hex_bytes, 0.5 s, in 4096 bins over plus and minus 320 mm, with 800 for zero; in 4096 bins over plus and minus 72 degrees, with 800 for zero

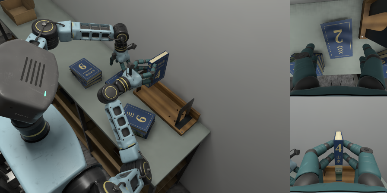R 67 647 670, 72 0 69, 69 0 -72, 15, tips 19 -16 130, 19 16 130, -19 16 130, -19 -16 130. L -67 829 835, 0 100 0, 63 0 -77, 112, tips 19 66 131, 19 -66 131, -19 -66 131, -19 66 131. Base. Camera 1748, 5 78 62, 100 -7 0

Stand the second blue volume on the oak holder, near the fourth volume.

6F67FD8177F180D7FCFEC80080080080080080080080080080080080086E7F48A17FC7FC744000800800800800800800800800800800800800800800800
